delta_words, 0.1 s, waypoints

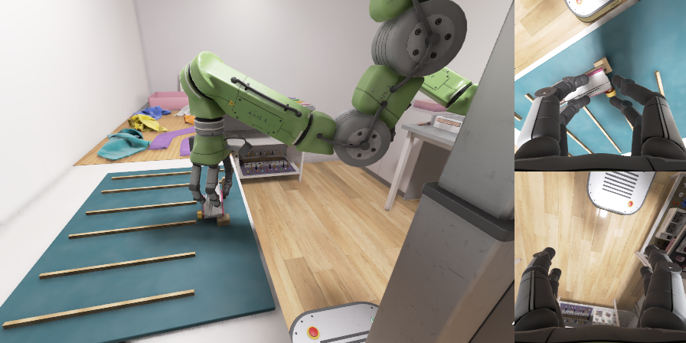R 386 234 738, 0 100 0, -89 0 -46, 126, tips 18 -74 147, 18 74 147, -18 74 147, -18 -74 147. L -95 288 465, 0 100 0, -29 0 -96, 32, tips 19 24 146, 18 -24 146, -18 -23 146, -18 23 146. Base. Camera 370, 1 44 90, 100 -2 0

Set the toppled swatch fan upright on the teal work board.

R right 0 L right 1 near 11 ccw 39 open 1t500500500i500499500m500500500r500500500 B500500500
